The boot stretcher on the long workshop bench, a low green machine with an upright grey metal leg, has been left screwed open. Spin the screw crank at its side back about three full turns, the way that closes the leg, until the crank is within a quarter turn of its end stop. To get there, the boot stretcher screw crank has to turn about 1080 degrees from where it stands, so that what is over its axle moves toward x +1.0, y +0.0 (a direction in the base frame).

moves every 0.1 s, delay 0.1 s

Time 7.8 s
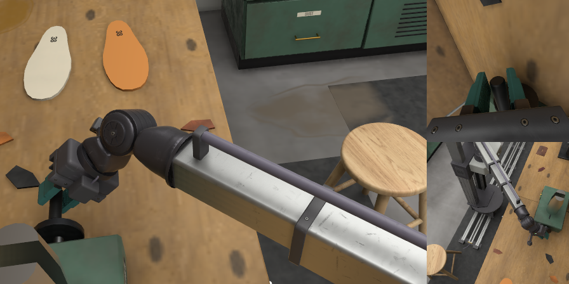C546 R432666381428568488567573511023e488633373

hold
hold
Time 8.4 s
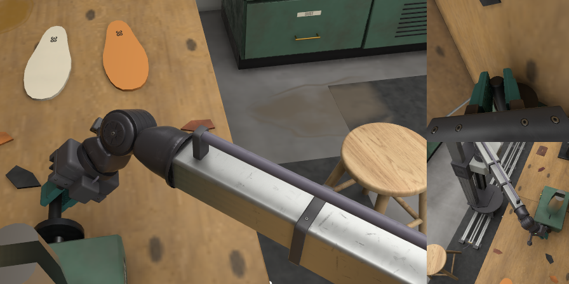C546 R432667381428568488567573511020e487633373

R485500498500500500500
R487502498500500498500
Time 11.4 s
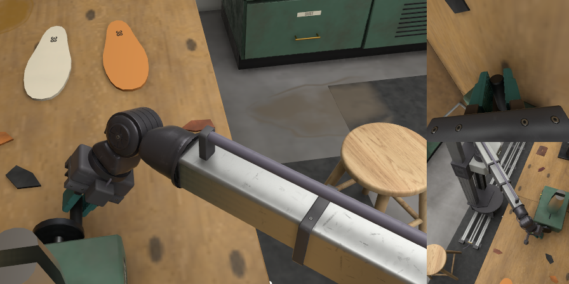C546 R440671383437577490576564513020e491633373

R484492498499500507500
R481494497499500505500
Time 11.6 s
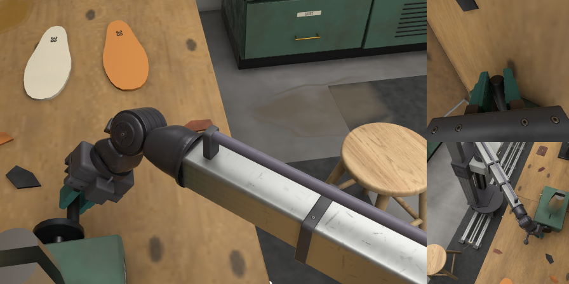C546 R438669382433573489572568512020e490633373

R477493496499500506500
R475493496499500506500
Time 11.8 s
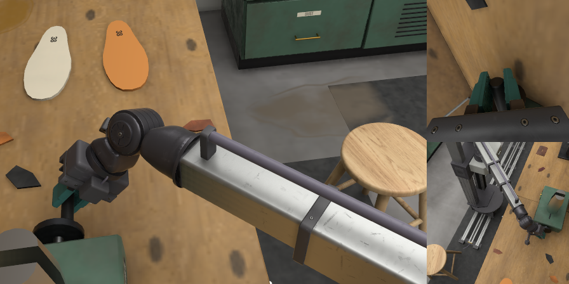C546 R434668382431571488570570512020e488633373

R479496496
R483500497500500499500
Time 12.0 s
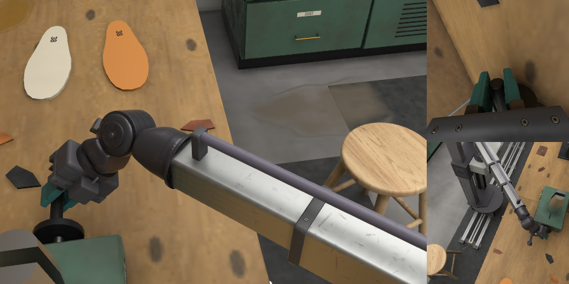C546 R430667381428568488568573511020e485634373

R489502498501500496500
R488506498501500495507
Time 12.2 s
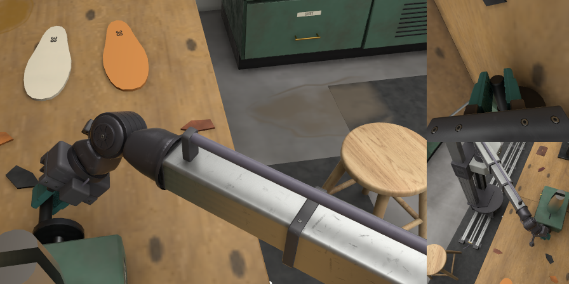C546 R428668381430570488569571512021e483633373

R492511499501500491500
R497515500502500487500
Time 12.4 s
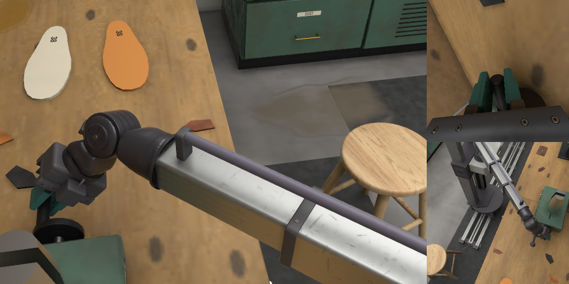C546 R427669380433574489573567512020e480633372

R500517500503500484500
R503517500503500484500
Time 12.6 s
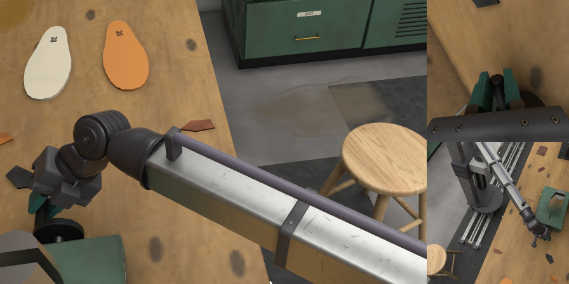C546 R426672380441580490579560513020e475633372

R505514500503500484500
R507512500502500484500
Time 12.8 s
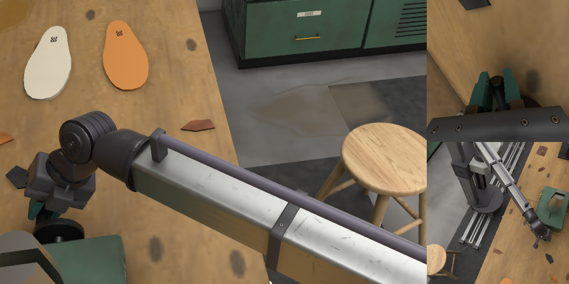C546 R426675380450586492585551514019e471633371

R509510501502500486500
R511507501502500489500
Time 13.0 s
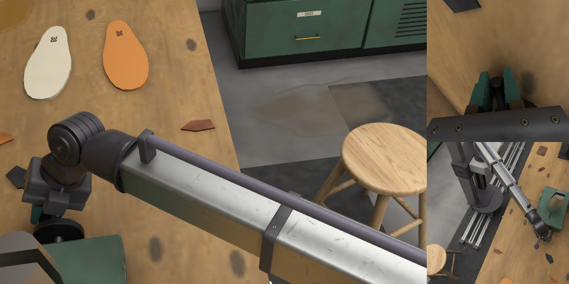C546 R427678380460591493590540515020e468633371

R512504502502500492500
R514503502501500493500
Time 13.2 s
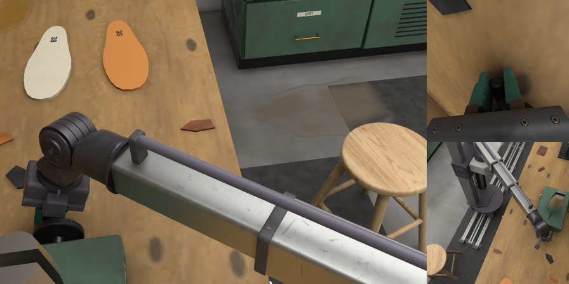C546 R428679381466594495593534516020e467633371

R516501502
R517500503
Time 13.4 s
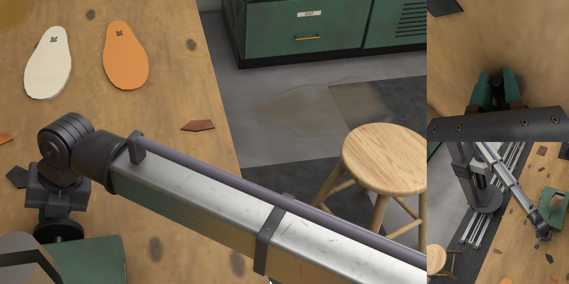C546 R431680381470595495594530516020e468633371

R518499503500500499500
R518499503
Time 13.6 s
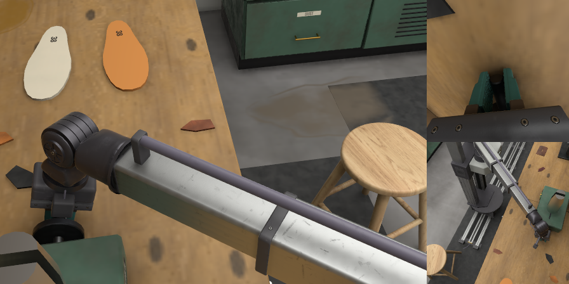C546 R434680381471595495594530516019e470633371

R517499503500500502500
R515497503499500505500
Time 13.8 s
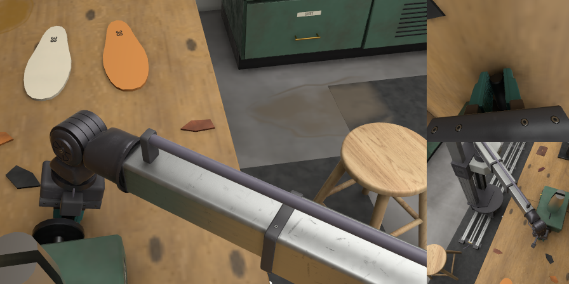C546 R437680382471596495594530516020e474633372

R512496502499500507500
R509495502498500509500
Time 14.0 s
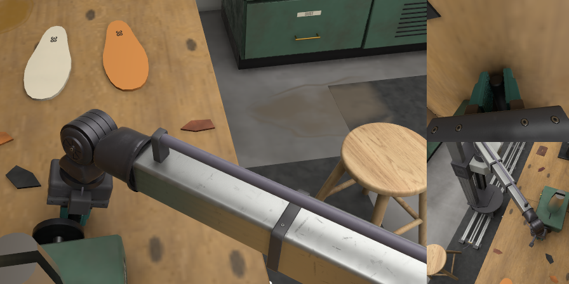C546 R439679382466594495593534516020e478633372

R506493501498500511500
R504489501498500513500
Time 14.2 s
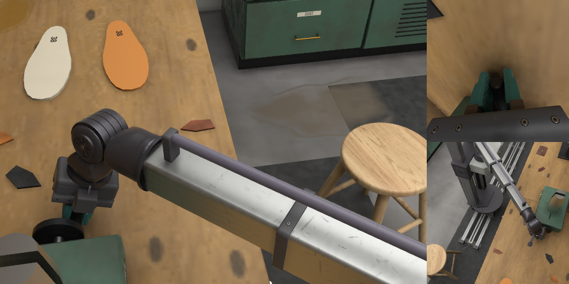C546 R439678382460591493590541515020e481633372

R502487500498500514500
R500486500498500514500
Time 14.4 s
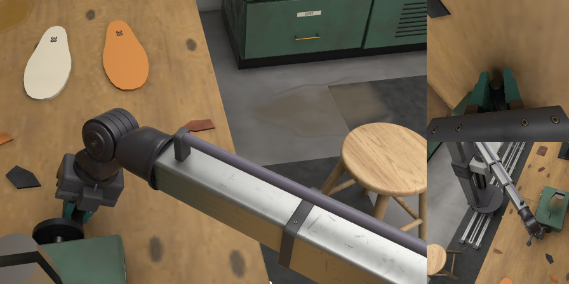C546 R439676382452587492586549514020e485633373

R497486500498500514500
R494486500498500513500
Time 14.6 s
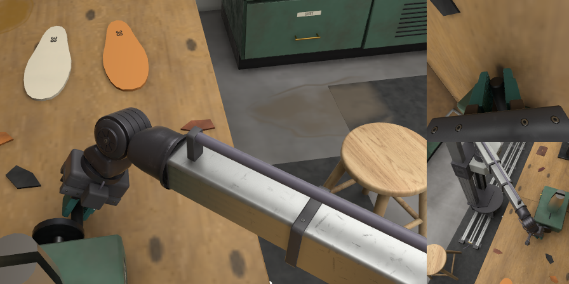C546 R440673382444582491581557514020e489633373

R491489499498500511500
R488490499498500509500
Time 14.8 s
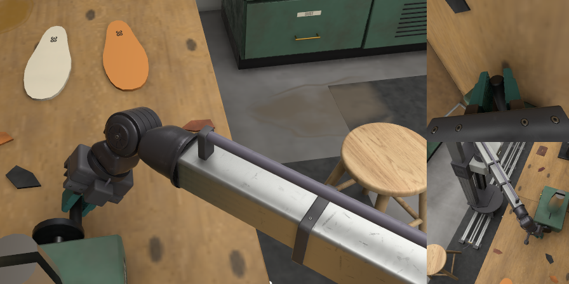C546 R439671382437577490576564513020e490633373

R485493498499500507500
R484494498499500505500
